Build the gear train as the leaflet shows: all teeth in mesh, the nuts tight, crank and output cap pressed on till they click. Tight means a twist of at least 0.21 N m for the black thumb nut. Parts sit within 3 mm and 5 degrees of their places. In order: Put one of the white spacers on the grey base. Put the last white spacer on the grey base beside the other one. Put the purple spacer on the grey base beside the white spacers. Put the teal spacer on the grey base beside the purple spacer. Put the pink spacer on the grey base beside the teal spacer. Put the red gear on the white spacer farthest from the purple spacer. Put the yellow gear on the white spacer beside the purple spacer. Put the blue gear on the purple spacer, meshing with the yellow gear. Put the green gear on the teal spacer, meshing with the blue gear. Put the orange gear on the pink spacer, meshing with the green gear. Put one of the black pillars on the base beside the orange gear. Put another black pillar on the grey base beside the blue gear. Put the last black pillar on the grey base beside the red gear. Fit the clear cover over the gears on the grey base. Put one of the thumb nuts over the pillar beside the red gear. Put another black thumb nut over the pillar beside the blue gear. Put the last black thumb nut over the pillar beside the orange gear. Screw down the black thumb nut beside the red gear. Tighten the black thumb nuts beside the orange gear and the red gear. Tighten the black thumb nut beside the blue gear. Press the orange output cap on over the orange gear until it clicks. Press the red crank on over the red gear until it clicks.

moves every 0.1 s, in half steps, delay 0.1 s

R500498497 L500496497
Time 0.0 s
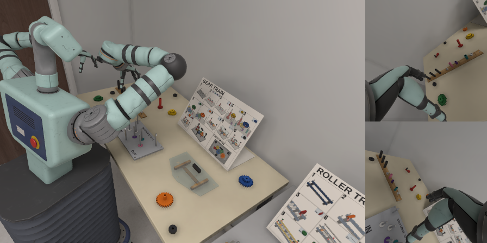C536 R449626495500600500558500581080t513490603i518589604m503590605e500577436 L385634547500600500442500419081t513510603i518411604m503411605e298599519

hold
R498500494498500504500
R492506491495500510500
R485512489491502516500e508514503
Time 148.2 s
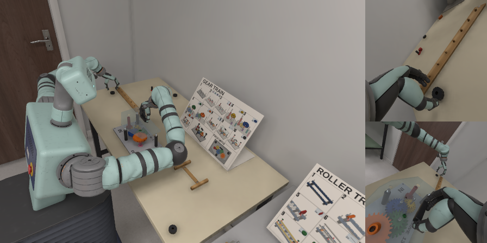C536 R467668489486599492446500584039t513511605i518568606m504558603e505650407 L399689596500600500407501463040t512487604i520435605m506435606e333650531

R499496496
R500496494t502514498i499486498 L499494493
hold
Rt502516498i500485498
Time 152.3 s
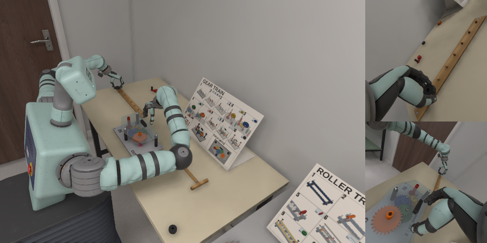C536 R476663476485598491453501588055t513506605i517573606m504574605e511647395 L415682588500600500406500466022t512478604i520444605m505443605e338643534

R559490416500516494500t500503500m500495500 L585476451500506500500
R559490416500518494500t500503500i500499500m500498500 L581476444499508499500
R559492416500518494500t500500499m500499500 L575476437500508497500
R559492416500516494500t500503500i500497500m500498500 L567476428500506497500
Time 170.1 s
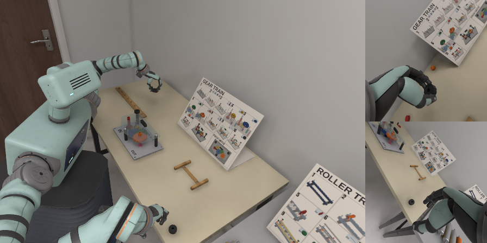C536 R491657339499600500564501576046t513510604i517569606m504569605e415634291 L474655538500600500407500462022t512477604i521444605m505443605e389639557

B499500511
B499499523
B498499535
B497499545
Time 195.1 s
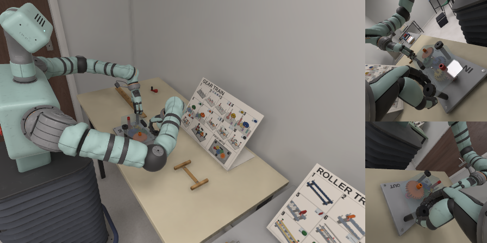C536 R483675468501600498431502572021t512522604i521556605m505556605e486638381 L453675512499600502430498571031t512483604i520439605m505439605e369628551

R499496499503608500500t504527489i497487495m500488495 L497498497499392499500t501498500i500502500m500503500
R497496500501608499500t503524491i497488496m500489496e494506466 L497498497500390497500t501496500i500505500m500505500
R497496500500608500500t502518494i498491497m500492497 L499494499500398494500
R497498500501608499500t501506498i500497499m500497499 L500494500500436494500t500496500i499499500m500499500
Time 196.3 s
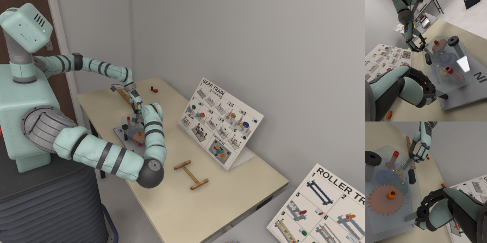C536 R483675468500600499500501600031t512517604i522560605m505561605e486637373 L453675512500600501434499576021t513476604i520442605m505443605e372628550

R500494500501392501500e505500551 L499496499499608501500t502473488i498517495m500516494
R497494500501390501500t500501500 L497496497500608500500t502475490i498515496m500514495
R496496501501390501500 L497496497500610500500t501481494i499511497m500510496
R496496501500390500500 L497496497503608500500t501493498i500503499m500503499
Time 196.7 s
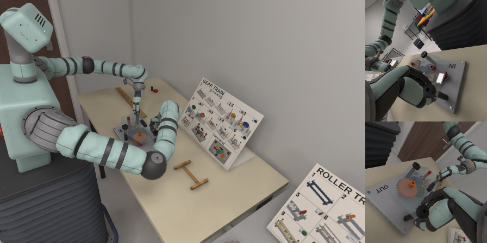C536 R483675468500600500426500567031t512517604i521561605m505561605e487636386 L454675512500600499513500599022t512478604i520444605m505443605e390627542

R496494498499390501500t500502500i499498500m500497500 L497496497503600500500t501499500i500499500m500499500
R496494498499390501500t500504500i499496500m500495500 L499496499503562500500t501500500i500498500m500498500
R497494500499398499500i500496500m500495500 L497496500503512500500t500500499i499497500m500497500
R497494503499436499500t500504500i500496500m500497500 L494496500503456500500t499501500i500497500m500497500
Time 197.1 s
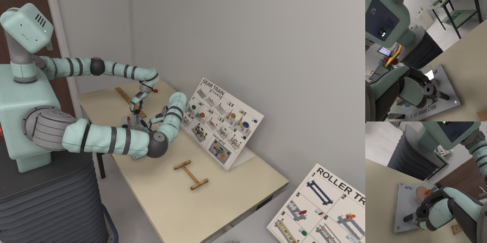C536 R483675468499600500400499500027t512519604i520559605m505559605e486631401 L454675511500600499565500576025t514480605i520442606m505442605e399625535

Rt500499500i501500500m500499499 L494496500501412501500t499502500i500496500m500496500
Rt500512497i499494498m500493497 L496498498500394500500i500498500m500498500
Rt502525492i498488497m500487495 L499498499500390500500i499500500
Rt502529489i498486495m500486494 L499496501499390499500t500501500i500501500
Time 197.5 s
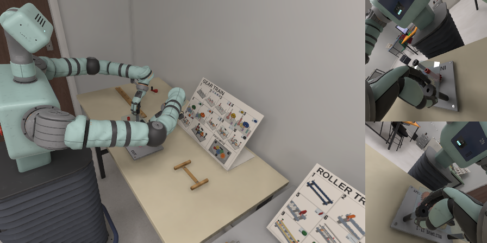C536 R483675468500600500404499473024t513520604i520557605m505557605e485628408 L454675511500600501506499600031t513482604i520438606m505438605e384629545

Rt502523492i498489497m500489496 L499496501500390497500m500501500
Rt502523492i498488497m499489496 L497498500500390497500
L497498497499390499500
Rt503522493 L497496497499392499500
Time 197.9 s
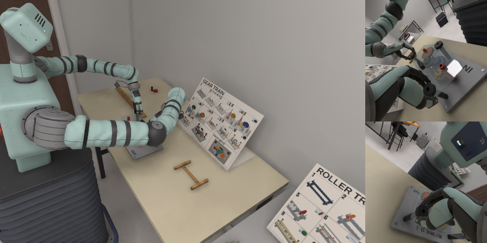C536 R483675468500600499404499473022t512522604i520557605m505556605e485628408 L453675512499600502430498571031t513482604i520439606m505439605e369627552

Rt503521493i499489496m500490496 L497496497500392497500t500497500i500503500m501503500
Rt503519494i499490497m500491497 L497498497500392497500t500495500i500506500m501505500
Rt502518495i499491497 L500496497499398496500i500501500m500501500
Rt502517495m500492497 L500494497500436494500t500496500
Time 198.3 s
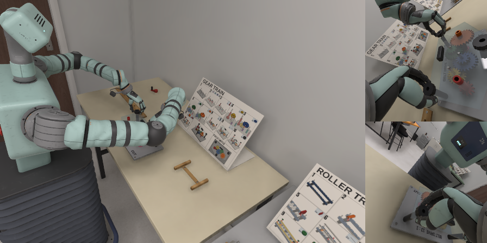C536 R483675468500600499404499473022t513521604i520557605m505556605e485628409 L453675512498600500400498497026t513479604i520441606m506441606e369627551

L499494499502476496500t500495499i499505499m500504499
Ri499492498 Lt502482494i499512497m500510496
Lt503476491i498515496m500513495
R497498497501506499500t502518495i498491498m500491497 L499496499500508500500
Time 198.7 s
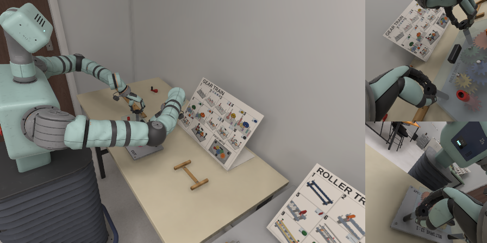C536 R483675468500600499404499473023t513521604i520557605m505556605e485628409 L453675512500600500403500478023t512478604i520442605m506443605e370628551

R497498497501546499500 L497498497500548503500t503477492i498514496
R497498497500588500500 L497498497500588503500
R499498496500604500500t502521493i499489497m499490496 L497498497500604500500t503477492m499511496
R499498496500608500500t503524492m499490496 L497496497499608499500t503475491i498515496m499512496
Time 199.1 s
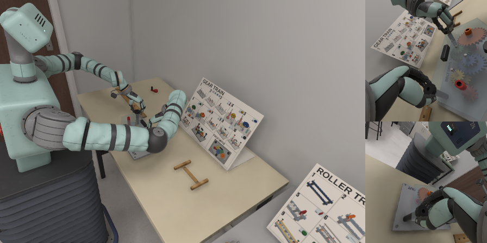C536 R483675468500600499402500517023t513521604i520556605m506556605e487633395 L454675512499600501403498523022t512477604i520442605m506443605e367624553

R497498497501610499500t503526490i498488496m499488495 L497496497499610499500t504474489i498516495m499513495
R497498497501610499500t504526491 L497496497497610500500
R497498497503608500500e492512427 L497496497499608501500t505475490
R497498497503608500500 L497496497500608500500
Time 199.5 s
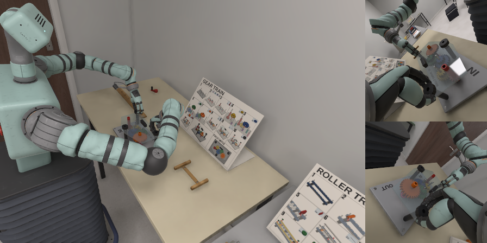C536 R483675468500600498447502585022t512521604i520556605m504556605e487636377 L454675512500600500452500588021t511477604i521442605m505443605e376626549

R496498498501608499500e494504466 L497496497500610500500t505476491i497515495m500512495
R496498498501608499500t503518494i499491497m500492497 L496496498501608501500t503482494i498511497m500509497
R496498498501608499500t501506498i500497499m500497499 L496496498503608500500t501493498i499503499m500503499
R494496500501602499500t500499500i500501500m500501500 L496496498503600500500t499500500i501499500m500499500
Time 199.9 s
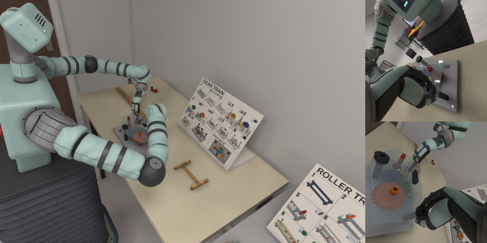C536 R483675468500600499527501596022t513522604i520557605m504556605e486637373 L454675512500600500533500594022t512478604i521443605m505444605e395625539

R496496501501564499500t500499500m500501500 L496496498503562500500t500501500i500498500m500498500
R496496501501514499500t500498500i499502500m500501500 L496496501503514500500i500498500m500497500
R494498500499456499500t500498500i500502500m500502500 L496496501503456500500t500501500i500497500m500497500
R496498498497412500500t500498500i500503500m500503500 L496498498501412501500t500502499m500497500
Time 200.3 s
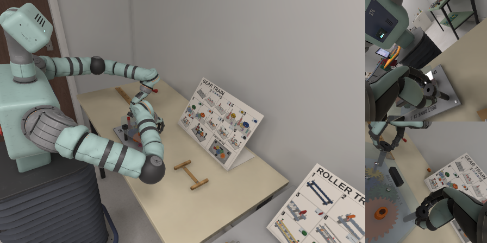C536 R483675468500600500560500580027t512519604i520558605m504558605e485638376 L454675512500600500564500576027t511480604i521441605m505442605e400623535

R499498499500396500500t500498500e504484480 L497498500500394500500m500499500
R500496500501392501500 L497498503501390499500
R500496500501392501500i500499500 L496498501499390499500
R500494500501390501500i500499500 L497496500497390497500t501501501
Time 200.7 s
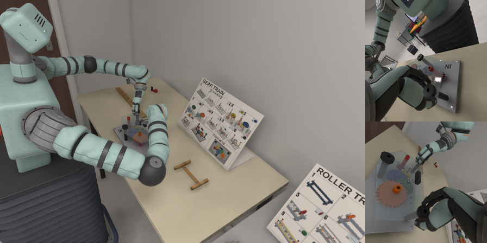C536 R483675468500600499490501599031t512517604i520561605m504561605e487635372 L454675511499600502496498600031t511482603i521439605m505439605e384627545

R499496501501390501500t501500500m501500500e503504572 L499496501500390497500t501500501i499500500m501499500
R499496501500390503500i500501500 L497498500500390497500t501500501
R497496500499390501500t501501500 L497498497499390499500
R497496500500390500500t500502500i500498500m500497500 L497496497499392499500t501498500i500503500m500502500
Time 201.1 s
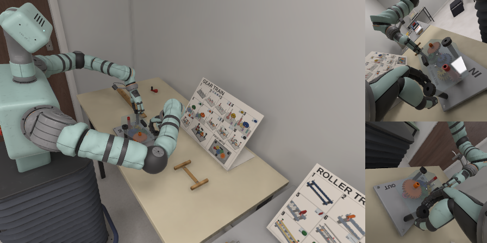C536 R483675468500600500414500550031t513517604i520561605m505561605e487633391 L453676512498600502416498555032t512483604i520438605m505439605e368622553

R500496500500390500500t500505500i500496500m500495500 L497494497499392496500t500495500i500505500m500504500
R500494500500398500500m500495500 L500494497500398494500t500495500i500506500m500504500
R497494500499438499500t500504500i500496500m500495500 L501494499500436494500t500496500i499500500m500499500
R499496499499486499500t500505499i500497499m500497498 L500494497502486496500t501500500i499502500m500501500
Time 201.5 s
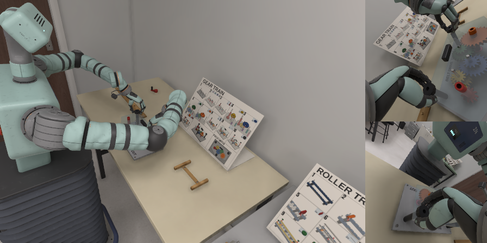C536 R483675468499600501402499482026t513520604i520558605m505558606e485629406 L453675512499600500401499488026t512479604i521441606m505441605e370624552

R497496497499542499500t501518495i499491498m500491496 L499496496500542500500t502487497i499507498m500505498
R497498497499586499500t502530488i498486495m500486493 L496498496500588503500t503480494i499512497m500510497
R499498499500604500500t504533486i498485495m499485493 L497496497500606500500t502477492i499513496m499511496e487484506
R497496497501610499500t505533486i498484495m499484494 L499496499499608499500t502476491i498515496m499512496
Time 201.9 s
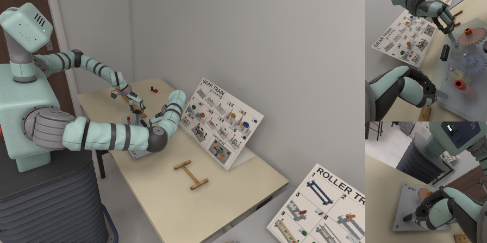C536 R483675468500600499401500517022t512521604i520556605m506555604e487632395 L453676512498600501403498523023t513477604i521442606m505442605e367621553

R497496497501610499500 L499494499499608499500t503474489i497516495m499513495
R499496499503608500500t505531487m500485494 L499494499499608499500t504471487i497518494m500515494
R497498497503608500500t504529488i498486495m500486494 L499494499499610499500t504470487
R497498497503610500500t503526490i498487496m500488495e495500443 L499494496500610500500t503472488
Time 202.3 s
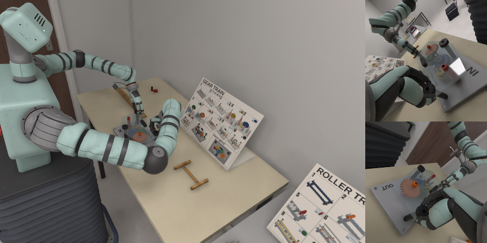C536 R483675468501600499447501585021t513522604i520556605m505555605e487633376 L454676512500600501452499588022t513476604i520442605m504442605e376625549

R497498497500608500500t503524491i498488496m499489495 L499494496500608500500t503473488i498517494m500514494
R495496497500608500500t502518495i498492498m499492497 L497494497501608501500t502479492i498512496m500510496
R496496498501608499500t501506499i499497499m500497499e496520514 L497494497501608501500t501492498i499504499m500503499
R496496498503602497500t500499500i500501500m501500500 L497494497501600501500t501500500i500499500m500499500
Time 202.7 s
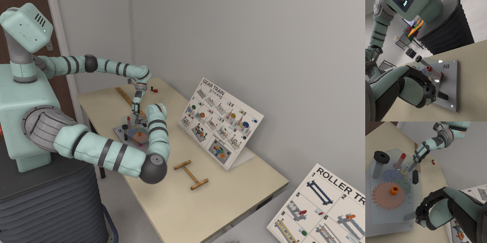C536 R483675468499600498527502596022t512522604i520557605m505556605e487635373 L454676512500600500533500594022t511477604i520443605m504443605e395624539

R497496500503564497500t500499500m501501500 L496494498503562500500t501500500i500498500m500498500
R496496501501514499500t500498500i500501500m500501500 L496496498503514500500t501500500i500497500m500498500
R494498500499456501500t501498500i500502500m500502500 L496496498503456500500t500501499i500497500m500497500
R496498498499412501500t501497500i500504500m500503500 L496496498503412500500t500501499i500497500
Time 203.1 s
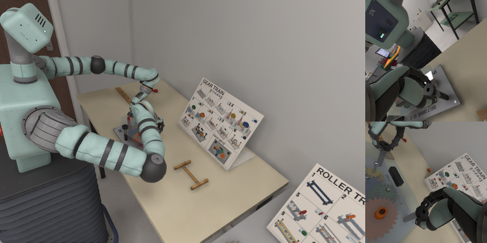C536 R483675468499600500555501583027t512519604i520558605m506558606e487636375 L454675511500600500560500580028t513481605i520440605m504440605e397623537

R497496500500394500500 L496498501500394500500m500499500
R499496501501392499500i500501500m500502499 L496498501499390499500m500501500
R500496500501392501500i500499500 L496498501499390499500
R500494500501392501500e503508551 L497498503499390499500e421490538
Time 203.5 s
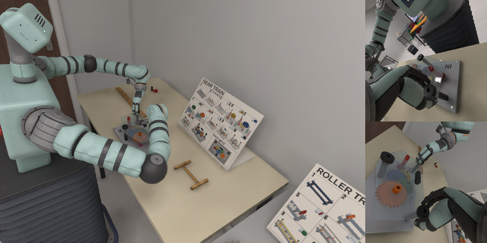C536 R483675468501600498480502598032t512516604i520562605m506561605e488632374 L454675511499600501485499599031t512482604i520438605m504439605e380626548

R499496501501390501500t500501500 L499498501500390497500
R497496500500390503500 L497498500501390499500t500501500i500501500
R497496500500392503500m500499500 L496496498499394499500t500501501m501499500
R497496500500394500500t500502500i500498500 L496496496497396497500t500500501i500502500m501501500
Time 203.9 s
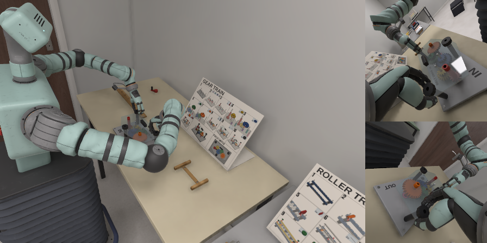C536 R483675468500600500419500559032t512517604i520560605m506562605e488633386 L454676512498600502422497563030t512482604i520438605m504440605e370621552

R497496500500394500500t500505500i500495500m500496500 L498496494500394497500t500496501i500505500m501504500
R500496500499398499500 L500494497502398496500i500505500
R500494500499434499500t500499500i499495500m500496500 L501494499500434494500t500495500i499500500m500499500
R497494500499474499500t500500499i499499500m500501500 L499494499500474494500t501495499i499503499m500502499
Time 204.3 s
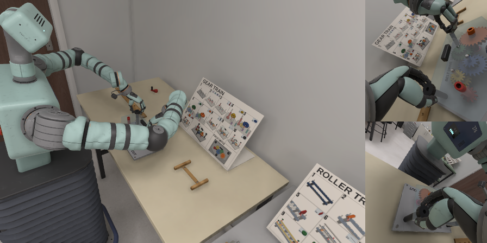C536 R483675468499600500401500484026t513520604i521557605m506559605e486628405 L453675512498600500401498489026t512480605i520441606m506441605e371621552

Rt501512497i499493498m500496498 Lt502482495i499508498m500507498
Rt502526492i498488496m499490496 Lt503479493i499511497m499510497
Rt503535486i498483494m499485494 Lt502483495i499510498m499507498
Rt503533486 Lt503480493i499511497m499508497
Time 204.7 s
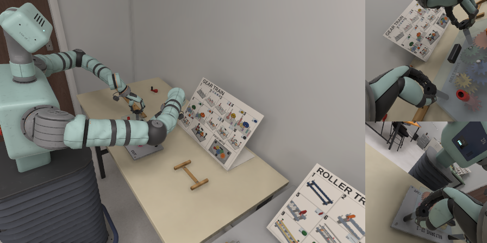C536 R483675468500600500404500472023t513521604i520557605m505557604e485627408 L453675512501600500402501478023t512478604i520442605m505443605e371622552

R496496498500522500500i498482494m500486495 L499496499501522501500t504475491i498513496m500510496
R496496498500564500500 L497498497500566503500t504473489i498514496m500511496
R497498497500594500500t503529488i497484494m500488495 L496498496500596503500t503477491i498512496m500509496
R497498497501604499500t503527490i496486495m499489496 L497498497500604500500t503475490i499514496m500510496e496490504
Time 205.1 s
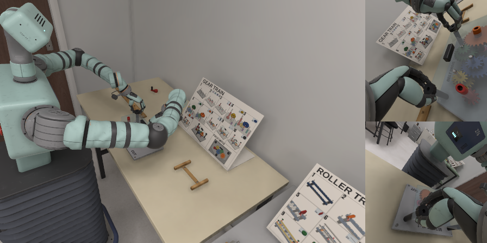C536 R483675468500600499400500505021t512522604i522555605m506556604e487630398 L453675512499600501401499511022t512476604i519442605m505443605e368618553

R497498497501604499500t504524491i496488496m499490496 L499498499499604499500t504472488i499517495m500513495
R499498499501606501500t504522492m499491497 L499496499497606500500
R499498499503608500500t504521493i498489497m500492497 L497496497499608501500t505472488i498516495
R499498499501608499500 L497496497500610500500t505473489
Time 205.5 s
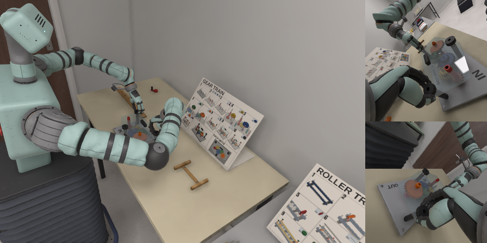C536 R483675468500600499436501577022t512522604i520556605m505556604e488632378 L454675512499600501440499580021t510476604i521442605m505443605e374622551

R499498499501608499500t503522492i498488496m500491497 L496496496500608500500t506474489i497515495m500513495
R496498498501608499500e496498474 L496496496500608500500t506475491i498514496m500512496
R496498498500606500500t501514496i499492498m500495498 L496496498501610501500t504484496i499508498m500507498
R497498500500608500500t501502500i500499500m500499500 L496496498503610500500t501497500i500501500m500501500
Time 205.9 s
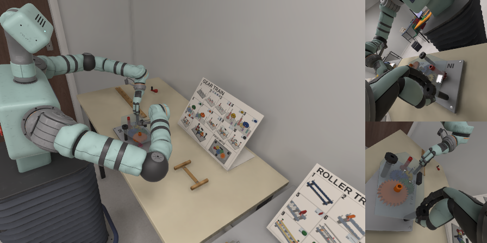C536 R483675468500600499513501599022t512522604i520556605m505557604e488631372 L454675512501600499519500598022t510477604i520443605m505443605e392623542

R497496500501592499500t501499500i500501500m500501500 L496496498503592500500t500500499i500499500m500499500
R497496500503548497500t501499500i500502500m500501500 L494496500503548500500t500500499i500498500m500498500
R497498500500496497500t501498500i500502500m500502500 L496496501504496502500t499500499i500497500m500497500
R497498500497442500500t501498500i500503500m500502500 L496498501503442500500t499501500i500497500m500497500
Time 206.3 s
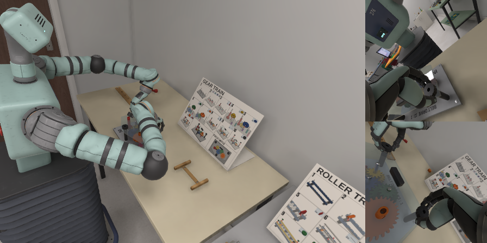C536 R483675468499600501561500579026t512520604i521558605m505559605e487633376 L454675511501600499565500576026t511480604i520441605m505442605e400622535

R499498499497406500500t500497500i500503500m500503500 L494498500501406499500m500497500
R499498499500392500500t500498500m500502500e502486485 L496496501500392500500t501501500i501500500m500499500
R500496500501390501500m501500500 L497496503500390500500i500501500m500501500e419502548
R501496501501392501500 L499498501499390499500
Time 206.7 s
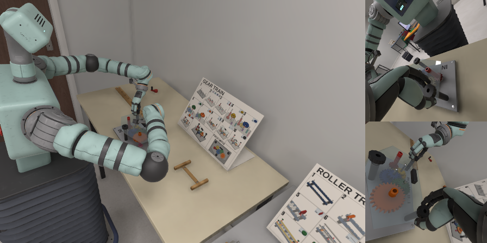C536 R483675467500600499494501600031t513517604i521561605m505561605e488630372 L454675511499600501500499600030t510482604i520439605m505439605e383624547

R500496500501392501500i499500500 L497498500499390499500t501501500m500501500
R497496500500390503500 L497498500500390497500t502501500m500499500
R499494501500390503500 L497496500500392497500i500499500
R499496501500396500500m500501501 L496496498499398499500
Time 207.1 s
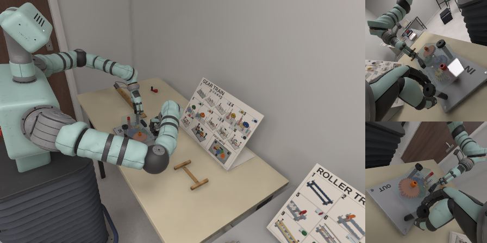C536 R483675468500600499429501571031t513517604i520561605m506561605e489630382 L454676512499600502432498574030t511482604i520440605m505440605e372620552

R497496500500398500500t500503500i500496500m500498501 L497496497499400499500t501497500m500503500
R496496498499394501500t500505500i500494500m500496500 L497496497500396497500t501496500m500504500
R497496500500402500500m500495500 L500494497500402494500m500504500
R499494501500442500500t500501500i500495500m500494500 L501492499502442493500t500496500m500499500
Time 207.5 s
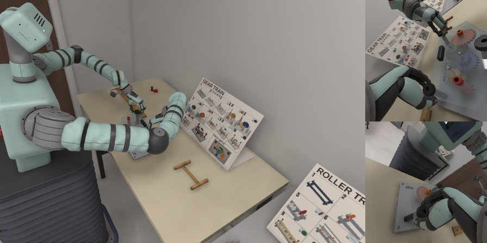C536 R483675468499600500401499489026t513519604i520558606m506559605e486626406 L453676512498600500400498495028t512480604i520439605m506440605e371619552

R497494500499490499500t500512497i499493498m499494498 L499494499503492497500t500501500m500501500
R497496497499546499500t502525492i498486496m499489495 L498498494501548501500t501489497i499506499m500506498
R497498497499588499500t503533486i498483493m499486492 L499500496500590503500t502477493i499512498m499512496
R499498499500600500500t504528489i498486495m500489495 L499498499500602500500t504468486i498517495m499517493
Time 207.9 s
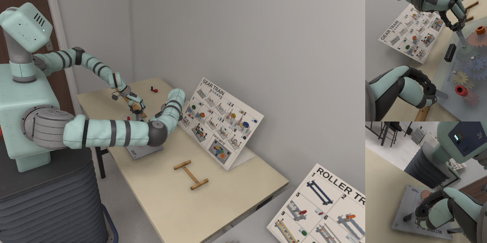C536 R483675468500600499400500499022t512521604i520556606m505555605e487628400 L453676512499600501400499505024t513477604i520440605m505441605e369617553

R499496496503602500500t505530488i498485495m500489495 L499496499499600499500t504470487
R497496497501604499500t505529488 L499496499500600500500t504469486i498516495m500517493
R497496497500606500500t505527489i498486495 L500494497500606500500
R497496497503608500500t506525491i498487496m499490496 L499496496497610500500
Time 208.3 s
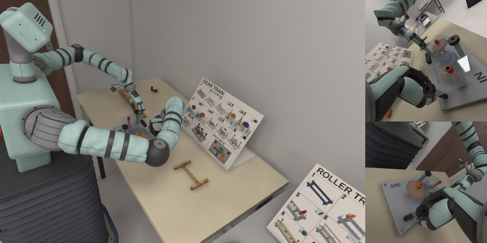C536 R483675468501600498429502571021t511522604i521556605m506556605e489630380 L454676512499600502433498574021t513476604i520442605m504443605e373618552

R497496497503608500500t506523492 L497496497497610500500t503470487
R496496498503608500500t505522492i497488496m499491496e498494464 L496494496500610500500t502471488i498514496m500515494
R495498497501608499500t504518494i498490497m500493497 L496496496501608501500t502477491i498511497m500512495
R495496497501608499500t501507498i499496499m500497499 L496496496501608501500t501491497i499504499m500505498
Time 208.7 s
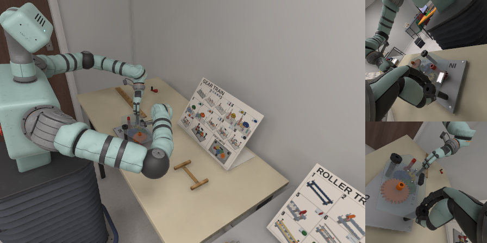C536 R483675468500600499494501600022t512522604i520556605m505556604e488628372 L454676512500600500500500600021t512476604i520443605m505443605e385622546

R494496500501604499500t499500500i501500500m501500500 L496494496503604500500t501500500i500499500m500499500
R496496501501568499500t499499500i501501500m500501500 L496496498503568500500t501500500i500498500
R496494501501520499500t500498500i500501500m500502500 L496496498503520500500t501500500i500497500m500497500
R496496501499464499500t501498500i500502500m500502500 L496496498503464500500t500500499i500497500m500497500
